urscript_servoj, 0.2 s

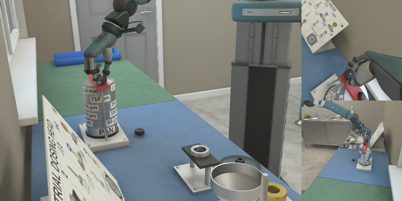R joints 28 73 47 23 0, 749 -352 226, 0 0 -100, 88 -47 0, 9, tips 3 28 125, 28 61 125, 6 44 78. Torso joints 830. Base. Camera 1553 210 494, -85 -42 -33, -43 90 -4
servoj([0.4911, 1.2656, 0.8280, 0.4061, -0.0009])
rq_move(230)
set_thumb([0.003, 0.028, 0.125])
set_index([0.028, 0.061, 0.125])
set_middle([0.006, 0.044, 0.078])
set_torso([0.830])
set_base([0.000, 0.000, 0.0000])

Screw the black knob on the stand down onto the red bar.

rq_move(254)
set_thumb([0.012, 0.040, 0.124])
set_index([0.024, 0.050, 0.122])
set_middle([0.006, 0.044, 0.077])
set_base([0.000, 0.000, 0.0001])
